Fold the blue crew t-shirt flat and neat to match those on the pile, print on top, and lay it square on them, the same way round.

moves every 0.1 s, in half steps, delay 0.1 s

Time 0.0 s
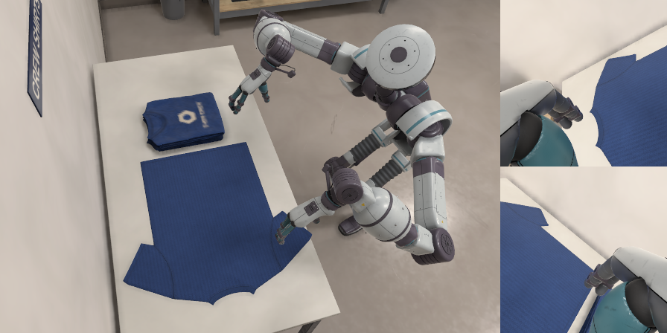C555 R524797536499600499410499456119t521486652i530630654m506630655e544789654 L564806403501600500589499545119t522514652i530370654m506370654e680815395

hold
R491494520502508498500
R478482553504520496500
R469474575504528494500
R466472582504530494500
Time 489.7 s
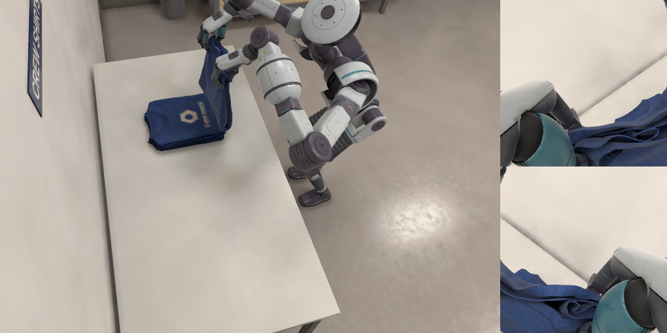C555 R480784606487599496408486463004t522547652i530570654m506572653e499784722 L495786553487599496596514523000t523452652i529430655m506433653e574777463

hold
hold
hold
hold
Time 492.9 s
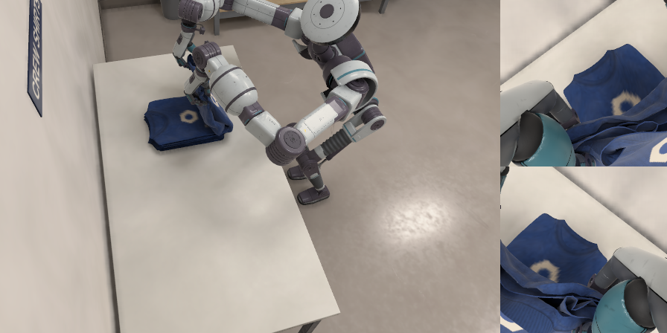C555 R461810606542590513417544465004t522546653i530569654m506570653e492791712 L476812554542590513587456520000t523452652i529430655m506433653e555786476

R490506496502500496500t503525490 L490506496
hold
hold
hold
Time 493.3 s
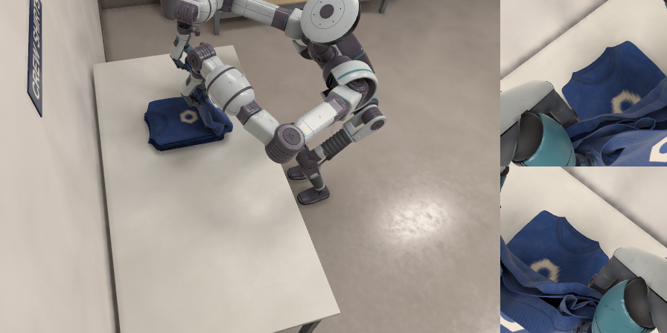C555 R459812606545588513419547465004t521546653i529569654m506570653e491792710 L474813554545588513586453520000t523452652i529430655m506433653e554784477

hold
L500500500502500500500
hold
hold
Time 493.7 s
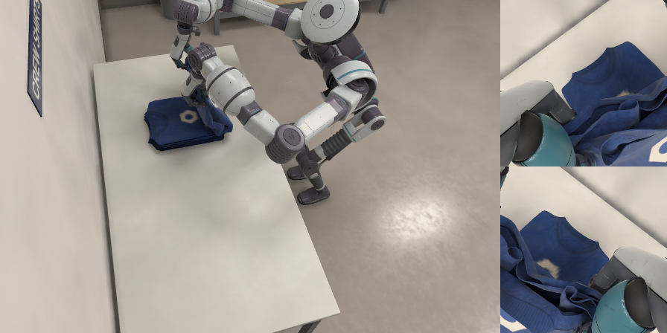C555 R459812606545588513419546465004t521546653i529569654m506570653e491792710 L474813554545588514586453520000t523452652i529430655m506433653e554785477

hold
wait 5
R492504498500500496500 L492504498500500498500
R484510495502500494500 L484508495502500494500
R478514493502500494500e498490490 L476514493502500492500
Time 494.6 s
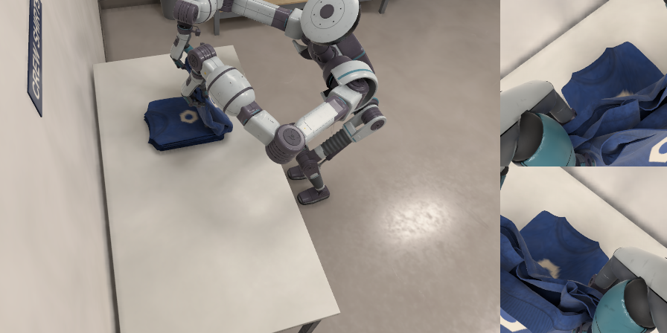C555 R459812606545588513419547465004t521546653i529569654m506570653e491792709 L474813554545588514586453520000t523452652i529430655m506433653e554785477

R474516491502500494500e500478492 L474516491502500492500
R472516493502500492500e497482486 L474518491502500492500
R472520491504500490500 L472518491504500492500
R468522489504500492500 L468524491504500492500
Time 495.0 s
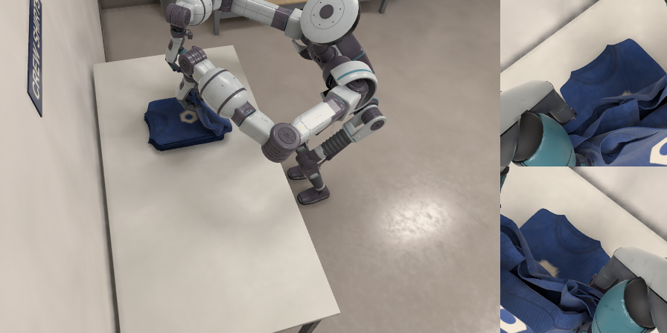C555 R454815604550585515422552466004t521546653i529569654m506570653e490790706 L469816552550585515583448519000t523452652i529430655m506433653e550786480

R466526490504500492500 L466528490504500490500
R466526490504500490500 L466526490502500490500
R468526489504500490500 L468524489502500490500
R470526491502500492500 L470526491502500492500
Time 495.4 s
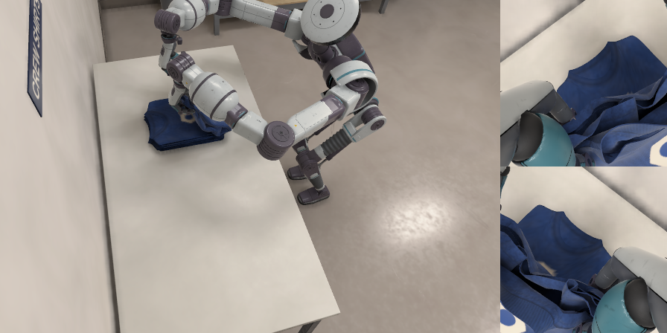C555 R447820602556581517426559467004t521546653i529569654m506570653e488791700 L462821550556581517579441518000t523452652i529430655m506433653e545789484

R469526489502500492500 L470528491504500492500
R470528491504500492500 L470528491504500492500
R471528489504500492500 L472526491502500492500
R474526493502500494500 L474524491502500494500e481502521
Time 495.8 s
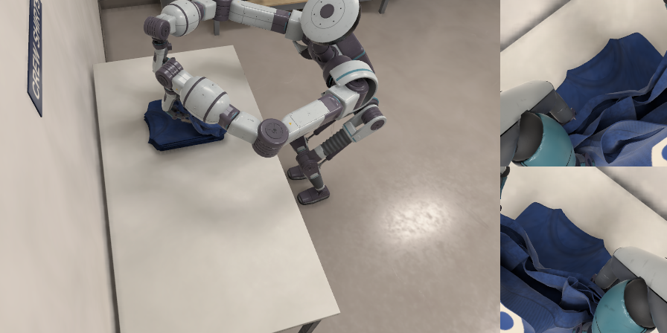C555 R441825600562576518430564468004t521546653i529569654m506570653e486794692 L456827548562576519575435516000t523452652i529430655m506433653e541792489

R478522493502500494500e495502474 L478522493502500494500
R482518495502500494500 L482520493502500494500
R486514495502500496500 L484516497
R490510496 L490510498500500498500
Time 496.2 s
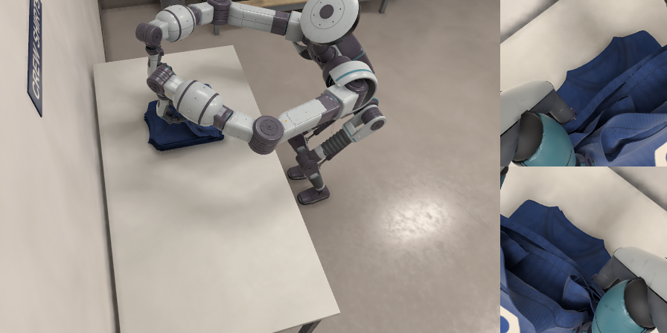C555 R436830599566573519434568469004t521546653i529569654m506570653e484795687 L451831547566573520571431516000t523452652i529430655m506433653e537793493

R496504500 L498504498
L502500500
hold
hold
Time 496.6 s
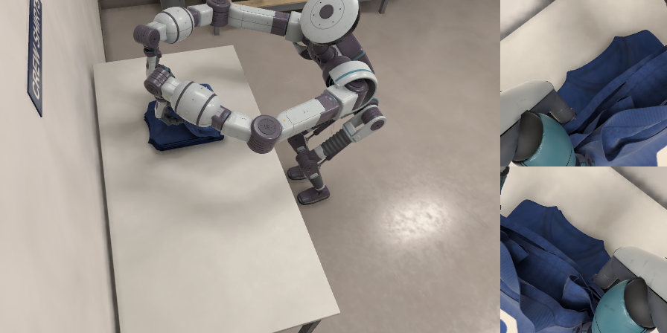C555 R435831599566572520434569470004t521546653i529569654m506570653e484796685 L450833546567572520570431516000t523452652i529430655m506433653e536794495

hold
hold
R500500500
R500500500
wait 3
R498500500
R494504498500500498500 L494504498500500498500
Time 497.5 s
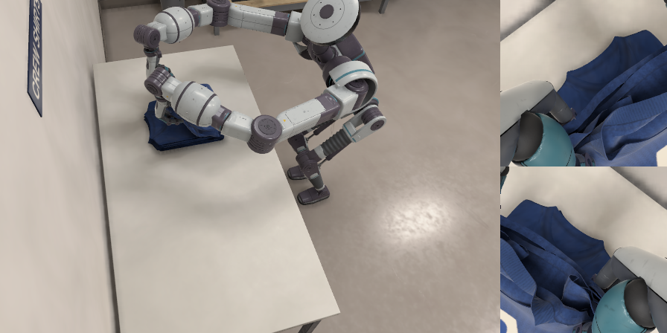C555 R435831599566572519434569470004t521546653i529569654m506570653e484796685 L450833547566572520570431516000t523452652i529430655m506433653e536794495

R490510496 L488510497502500498500
R484516495502500496500 L482516495502500496500
R482518493502500496500 L480518493502500496500
R480520493502500496500 L480518495502500496500
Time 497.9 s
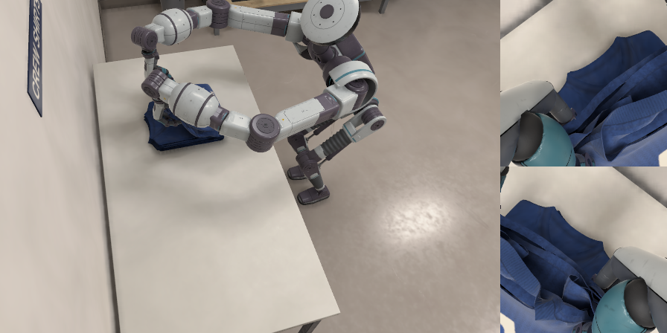C555 R432833598568571520436570470004t521546653i529569654m506570653e484796683 L448835546568570521569429515000t523452652i529430655m506433653e534795497

R478522493502500496500 L480522493500500496500
R478524493502498496500 L478524495500502496500
R476526493502500496500 L476526493502502496500
R476528493502500496500 L476526493502500496500
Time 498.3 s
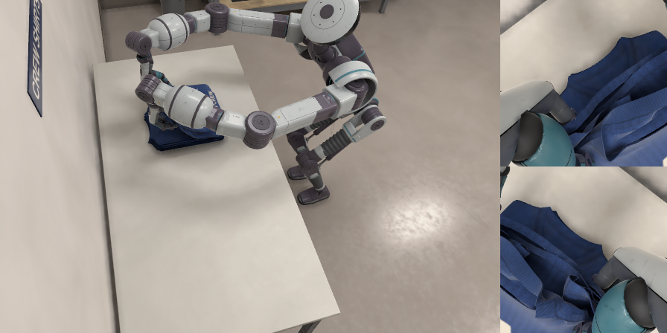C555 R428838597570568521438573471004t521546653i529569654m506570653e483798676 L443839544570568521567427514000t523452652i529430655m506433653e531797502

R476526493502500496500 L476528493500500496500
R478526493 L478528493500500496500
R480526493500500498500 L480526493
R482526493 L482524495
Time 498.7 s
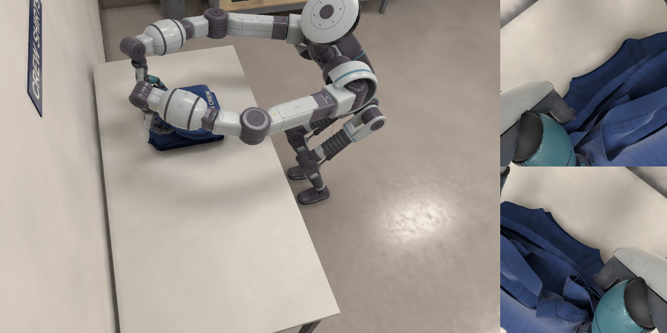C555 R423844595572566521440575471004t521546653i529569654m506570653e483800668 L439845543573565522564424514000t523452652i529430655m506433653e527799509

R484524495502500498500 L484524495500500498500
R486522495 L486522495
R488518497 L488520497
R492510498 L492512498500500500500
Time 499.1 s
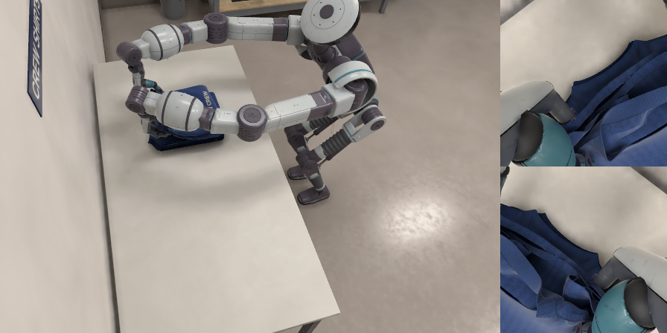C555 R420849594573564521441576472003t521546653i529569654m506570653e483802662 L435850542573564522563424513000t523452652i529430655m506433653e524801514

hold
hold
hold
R500500500
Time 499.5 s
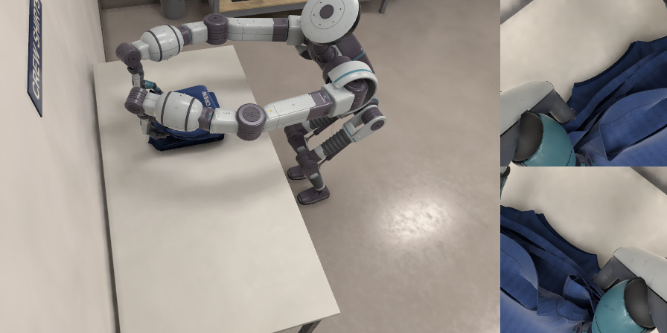C555 R419849594573565521441576472003t521546653i529569654m506570653e483802660 L435851542573564522563424513000t523452652i529430655m506433653e523802516

Re500490500
hold
hold
hold
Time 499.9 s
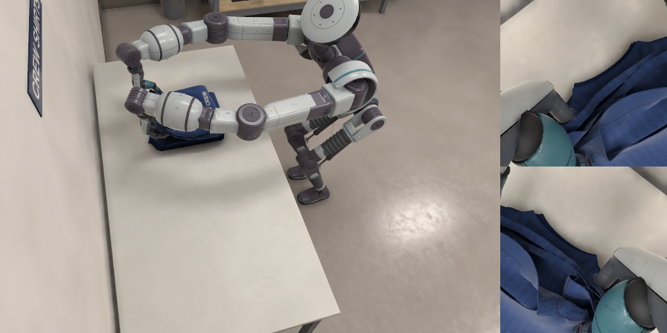C555 R419849594573565522441576472003t521546653i529569654m506570653e483801661 L435851542573564522563424513000t523452652i529430655m506433653e523801516

hold
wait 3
R500506500 L500504498
R498512500 L498510498
R496518498 L496518498
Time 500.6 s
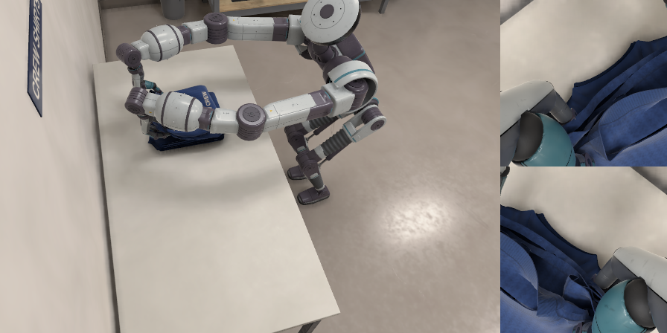C555 R419850594573565522441576472003t521546653i529569654m506570653e483801661 L435851542573564522563424513000t523452652i529430655m506433653e523801516

R494518498 L494520500
R496520498 L496520500
R496518500 L496518498
R496516500 L496516498e500500504
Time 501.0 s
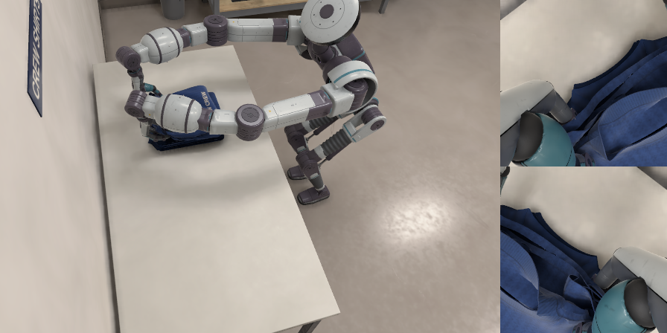C555 R418854594573565521441576472003t521546653i529569654m506570653e483803659 L434855542573564522563424513000t523452652i529430655m506433653e523803517

R498512498 L496514498
Rt502519493i500489496m500496498 L500506500t501483494i500513495m501502499
R502502500t501507498i500498499m500501501 L502500502t500494498i500505498m500498500
R504500502t500498500i500504501m500504502 L504498502t499505501i500497500m500493502
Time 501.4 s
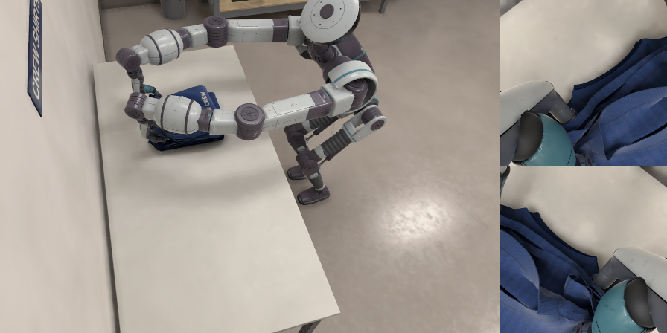C555 R418856594573565521441576472004t521546653i530569654m506569653e483804658 L433857541573564522563424513000t523452653i530430655m506433653e522804518

R504498502t500497500 L504496500t499504501i500498500m500496502
R504496502t500493500i500506500m500507501 L504496500t499507501i500496500m500493501
R504496502500500498500t500497500i500502500m500504501 L502496500t499504500i500498500m500496501
R504496502t500496500i500504500m500507500 L502496502t499504500i500496500m500494500
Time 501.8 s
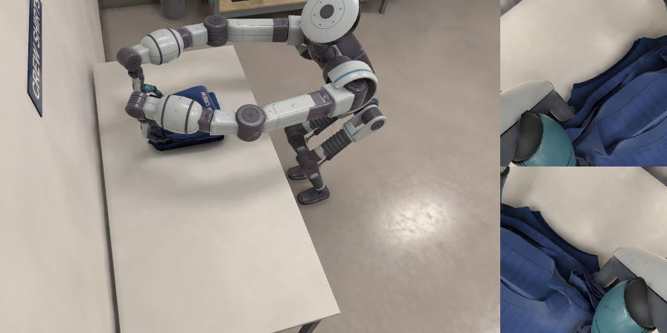C555 R418855594573565522441576472014t521540653i530575654m506574654e483804660 L434856542573565522563424513011t522458654i530426655m506427654e523803516

Rt500498500i500502500m500506500 L504496502t500500499i500499500m500496501
R502496500t500495500i500504500m500509500 Lt500503500i500497500m500494500
R504496500t500495500i500505500m500510501 L502498500t500506500i500494500m500491500
Rm500509501 L502498500t500506500m500490500
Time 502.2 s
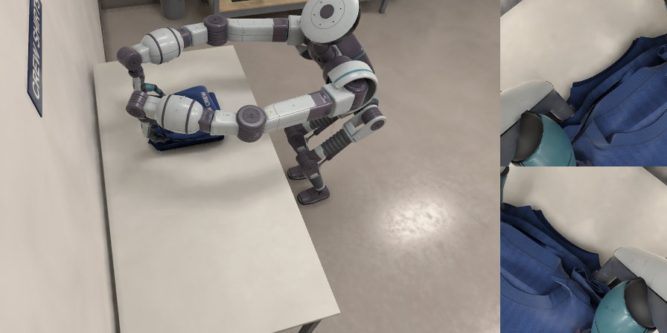C555 R419854594573564522441576472023t521536653i530579654m506581654e483804661 L435856542573565522563424514018t521461653i530423655m506422654e523803515

Ri500502500 Lt500504500
Lm500493501
Rm500503501 L498504500
Lm499496501
Rm500501501 Lm499497501
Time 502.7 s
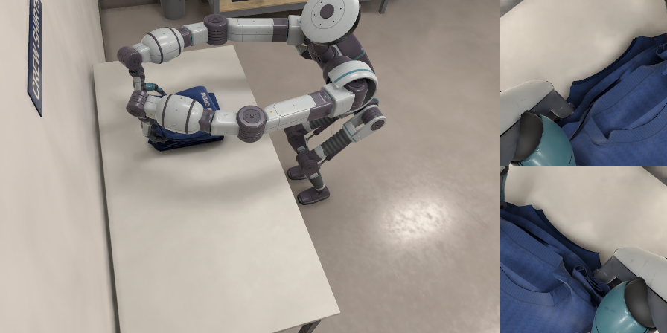C555 R419854594573564522441576472030t521534653i530582655m506586654e483804661 L435855542573565522563424514029t521466653i530418655m506415654e524803515

Lm499498501
Rm500500501 Lm500498501
Rm500500501 Lm500499501
Rm500499501
R496502500500500500500 L498502500m500499501
R492502498498500502500 L494502498500500502500
R488500497498500504500 L488502497500500504500
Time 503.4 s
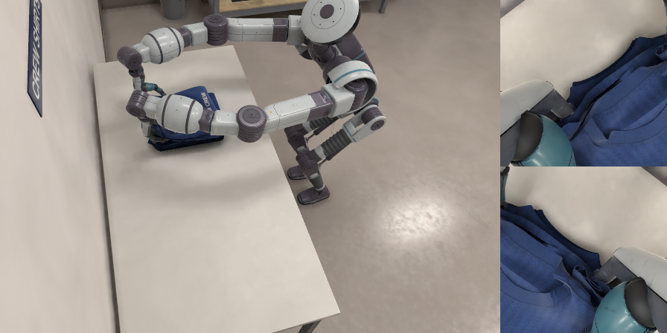C555 R419854594573565522441576472029t521534653i530582655m506583655e483804661 L435855542573565522563424514028t521466653i530418655m506417654e523803515

R486498497498500504500m500501499 L486500495498500504500m500498501
R484498495498500506500 L484500497498500504500
R482498495498500506500m500499499 L482500495498500506500
R480498493498500506500 L480500495498500508500
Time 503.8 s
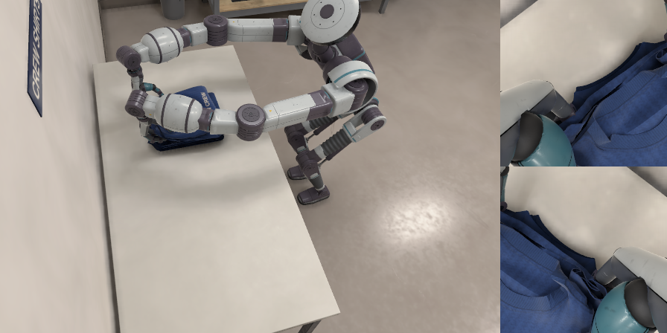C555 R416854593571567521439574471029t521534653i530582655m506583654e483803660 L432855541571567521566426514028t521466653i530418655m506417655e523802517

R480498493498500506500 L480498493498500506500
R478500491498500508500 L478500493498500506500m500499500
R476500493498500508500 L476500493498500506500
R476500493498500506500 L476500493498500506500m500501499
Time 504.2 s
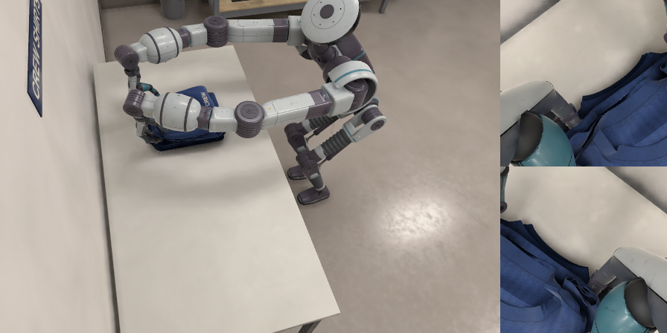C555 R412854592568571520436570470028t521534653i530582655m506582654e483802656 L427855540568570520569429515029t521466653i530418655m506416655e521802520

R476500493498500506500 L474500493498500506500
R478500491498500508500 L476502493496500508500
R476500493498500508500 L478500493496500508500m500501500
R478498493498498506500 L478500493498500506500
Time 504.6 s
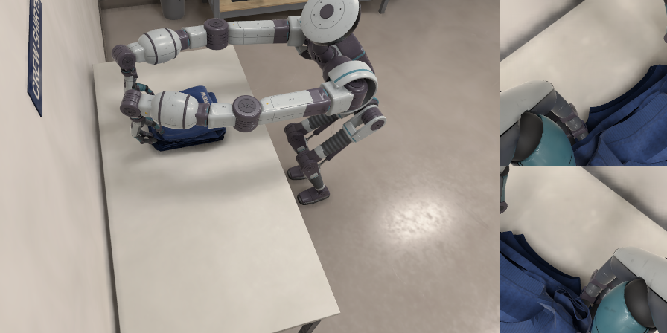C555 R406854590565574519432567469028t521534653i530582655m506582654e484801650 L422855538565574520572433516028t521466653i530418655m506417654e519801526

R480498493498500506500 L478500495498500506500
R482500493498500506500 L480500495498500506500
R482500495498500506500 L482498495496502506500
R484498495498500506500 L484498495
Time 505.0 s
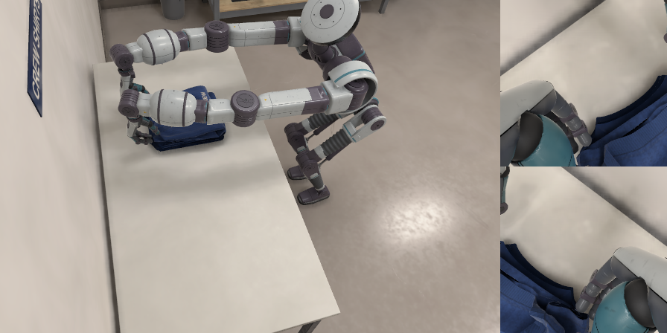C555 R402854589562577518430564468028t521534653i530582655m506582654e485800643 L418855537561577519575436517028t521466653i530418655m506418654e517800533

R486498497 L486498497498500504500
R490500498500500504500 L490498498
L496500498498500502500
hold
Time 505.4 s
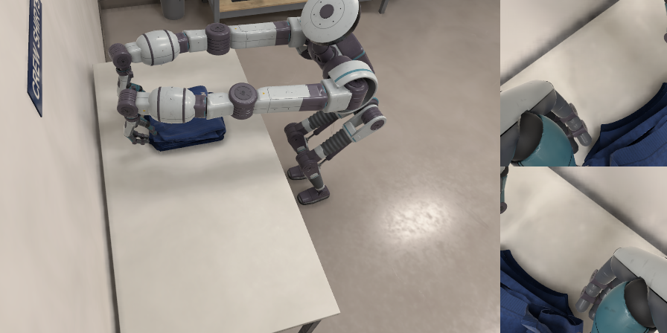C555 R399854588559579517428561468028t521534653i530582655m506582654e486799638 L415855536559578518577438517028t521466653i530418655m506418654e515798542

hold
hold
hold
hold
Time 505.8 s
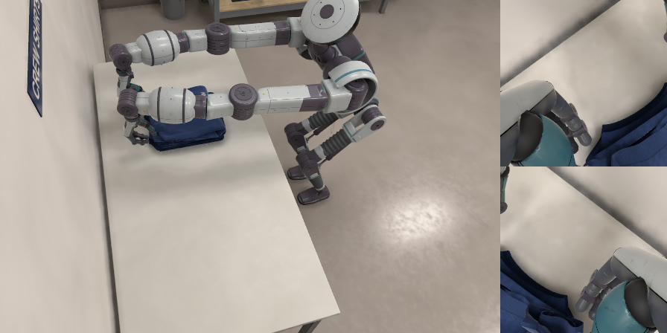C555 R399854588559579517428561468028t521534653i530582655m506582654e486799639 L415855536559579517577438518028t521466653i530418655m506418654e515799540

hold
hold
R504484500498500502500 L504482502500500504500
R506468502498500504500 L506466504498500506500t500501500i500499500
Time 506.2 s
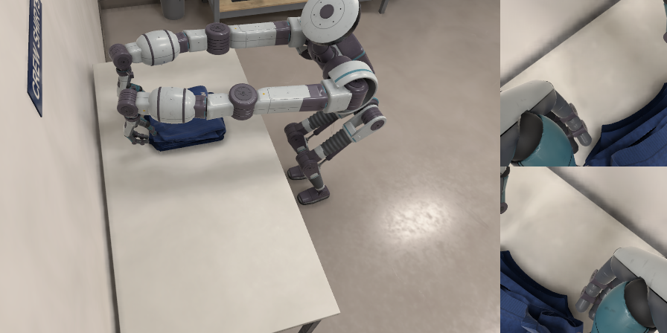C555 R399854588559579517427561468028t521534653i530582655m506582654e486799639 L415855536559579517577439518028t521466653i530418655m506418654e515799540

R510454506498500508500e485480571 L514454499498500508500e526478415
R516450503496500508500e487478571 L516450505498500508500
R519452511496500508500e489480575 L520450503498500508500
R520454509496500508500t500499500i500501500m500501500 L520450507498500510500m500499500
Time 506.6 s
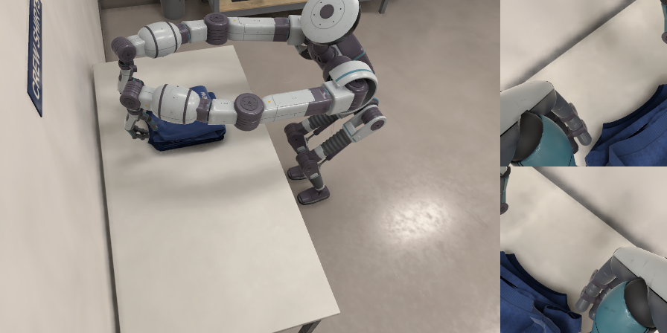C555 R401844589554583516424556467028t521534653i530582655m506582654e484796652 L417845537554583515581444518029t521467653i530417655m506418654e520795523

R524454509494498508500 L526452505498500510500
R529454511494498508500 L532452505500502510500
R537454518494496508500 L540452504500506510500
R541454524494494508500t500499500 L548452504500506510500t501501500i500499500m500499500
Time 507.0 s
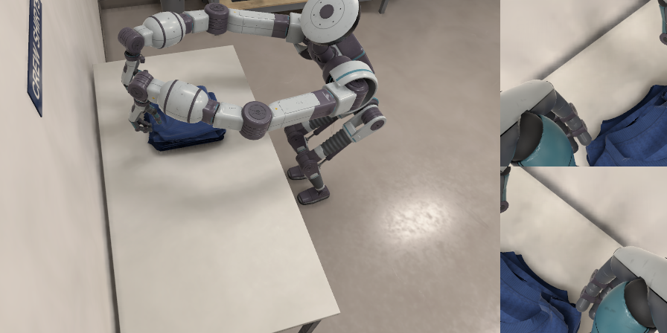C555 R406835591548587515421550464030t521533653i530583655m506583654e483793668 L422836538548587514585450518030t521467653i530417655m506417654e527791509

R545456530492494508500e508484588 L556454504500506510500
R552458534492494508500e510486588 L562456501502506510500t500501500
R558458539494494508500e514492589 L568456501502506510500
R560462543494494506500i500501500m500501500e518498589 L574458499500506510500
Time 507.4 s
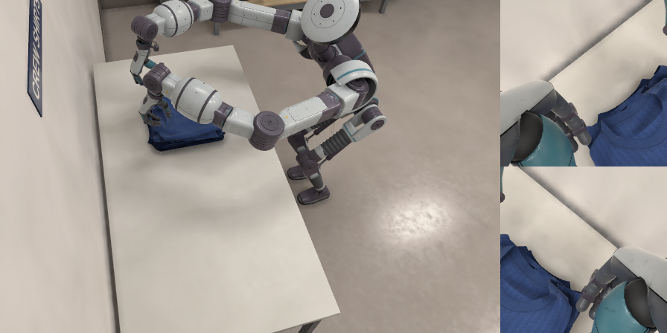C555 R416826597540591513419541458031t521532653i530583655m506583654e485790686 L434826539541591511590458514031t521468653i530416655m506416655e537788494

R562462545492494506500e522496589 L576460499500508510500e561488435
R564462545492494508500 L578460501500508510500e565486439
R564464543492494508500 L578464503500508510500e562492445
R564468543494494508500t500499500m500501500 L576468501502508510500t500501500i500499500m500499500e560500449
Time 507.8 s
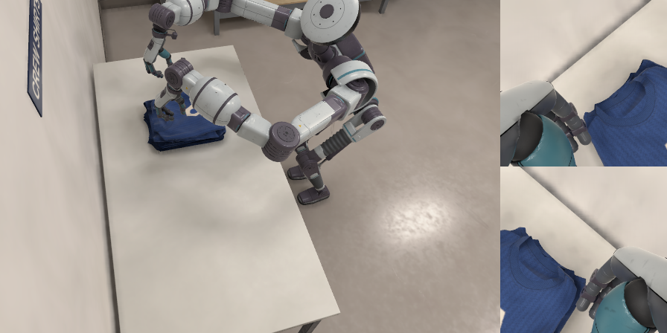C555 R429818605532594510418533453032t521532653i530584655m506584654e490789705 L450818539533594509594466509032t521468653i530416655m506416655e550786480

R562470541494492506500 L572470501502508508500e556498455
R562472537496492504500 L572472501502510506500e552496462
R560474537496492502500 L572474503500510506500e549498466
R560474537496490502500i500501500 L570474503500510506500e549500468
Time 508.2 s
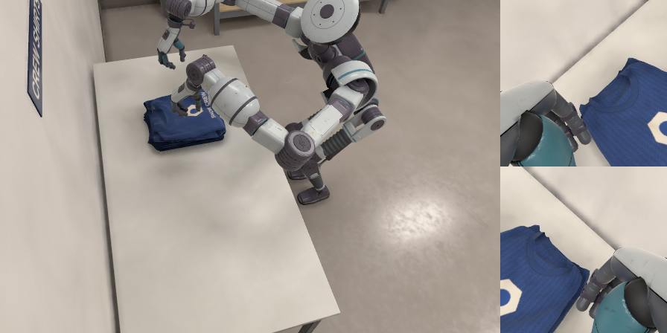C555 R442812613526596508419526448033t521531653i530584655m506585654e496789720 L465812539526596507596473503033t521469653i530415655m506415655e562785470

R560476537496490502500 L568476505502510504500e549498470
R560478535496492504500 L568480505502512504500e549496472
R556480534496492504500 L566480503502510504500
R554482534496492502500t501499500m500501500 L564482503500510504500t500501500i500499500m500499500
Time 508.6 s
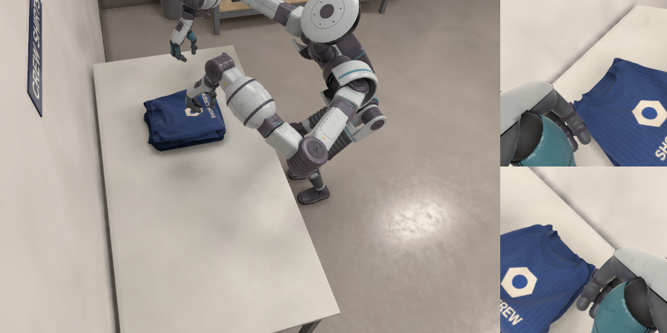C555 R455807621521597507421521442033t521531653i530585655m506585654e502789731 L479807540522597506598478495033t521469653i530415655m506415655e573785463

R551484532496492502500 L560484503500508504500
R549486530498492502500 L556486504502508504500
R547488528498494502500 L554490504502508502500
R543490526498494502500t500499500i500501500 L550492502500508502500t500501500
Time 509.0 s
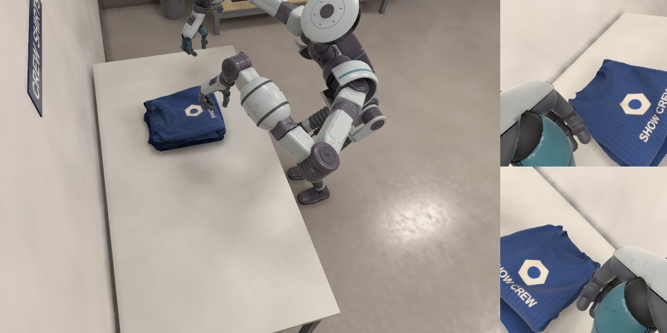C555 R466804627518598506424518437035t522530653i530585655m506586654e509790741 L492804540518598505598482489035t521469653i530414655m506414655e582785458

R539492524498494500500 L544492502500506502500
R533494521498496500500 L538494502500504502500e530498489
R519496511 L522496503e522496491
Re506494506 L508498500502502500500
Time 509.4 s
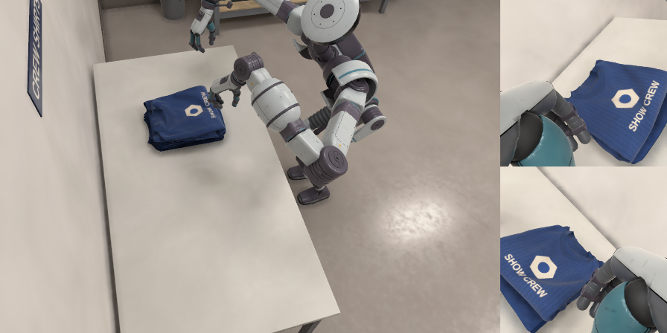C555 R474802632516599505426515434036t521530653i530586655m506586654e514791747 L501802541516599504598485485035t521470653i530414655m506414655e589786455

hold
R498500500
hold
L500500502
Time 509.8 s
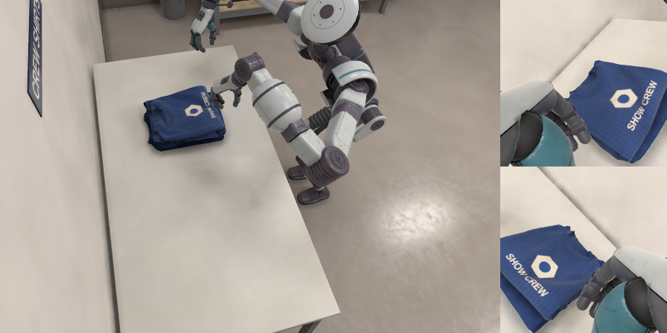C555 R474803632517598505426516434036t521530653i530586655m506586654e515790748 L501802541516599505598485485036t521470653i530414655m506414655e590785455

hold
R502500500
hold
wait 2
R490510506496496502500
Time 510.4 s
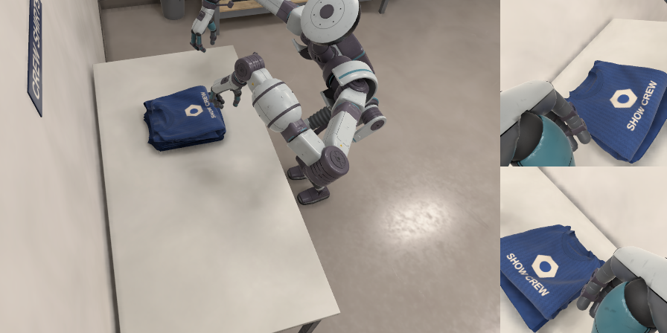C555 R474802632517598505426516435036t521530653i530586655m506586654e515790748 L501802541516599505598485485036t521470653i530414655m506414655e590785455

R483520515490492502500
R477528519486490501500
R473532521484488501500
R471538521482488503500
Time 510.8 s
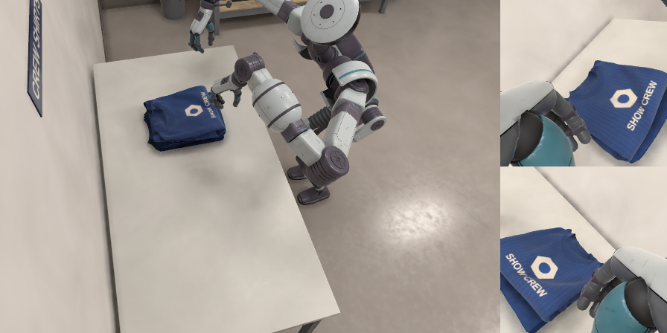C555 R471806634516599500429511430036t521530653i530586655m506586654e518793752 L501802541516599505598485485036t521470653i530414655m506414655e590786455

R469540523480486503500
R469544523480486503500
R467546521478486503500
R467550521478484503500
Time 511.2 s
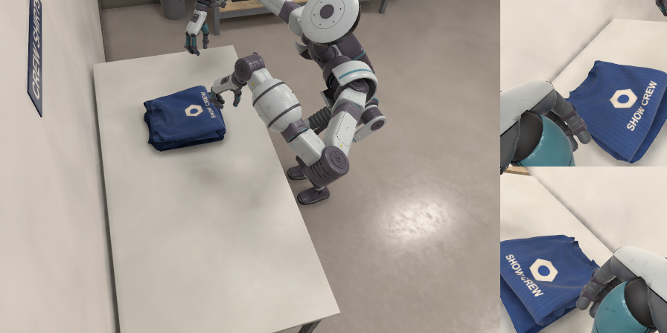C555 R465814638514598489437500423036t521530653i530586655m506586654e525800759 L501802541516599505598485485036t521470653i530414655m506414655e590785455

R467552519478484503500
R469554517476484503500
R469556515476484503500e523520517
R471556513476484505500
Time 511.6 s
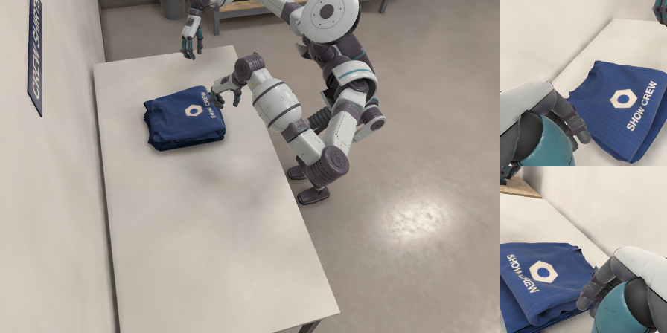C555 R458825642514596475447486417036t521530653i530586655m506586654e531806763 L501802541516599505598485485036t521470653i530414655m506414655e590785455

R472556511474486507500
R474556509474488507500
R476554509474488507500
R476552507476490507500
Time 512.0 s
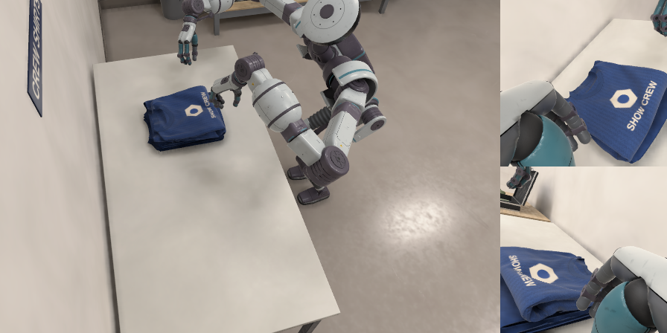C555 R452836643513591460457469415036t521530653i530586655m506586654e534811766 L501802541516599505598485485036t521470653i530414655m506414655e590785455

R478552505478490507500
R482548503480490507500
R484544503480492507500
R486538503484492505500e494520492
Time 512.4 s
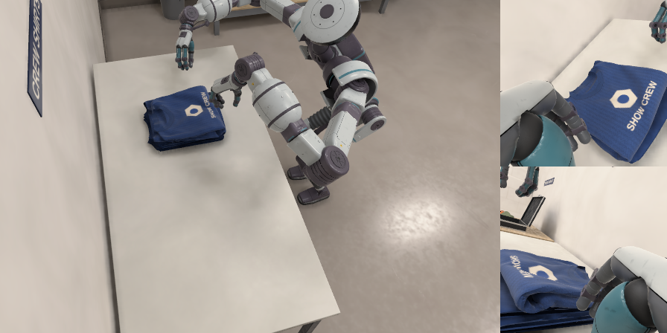C555 R448846644512584447466453418036t521530653i530586655m506586654e535818765 L501802541516599505598485485036t521470653i530414655m506414655e590785455

R490532500486494503500e494518492
R494516498492496502500
hold
hold
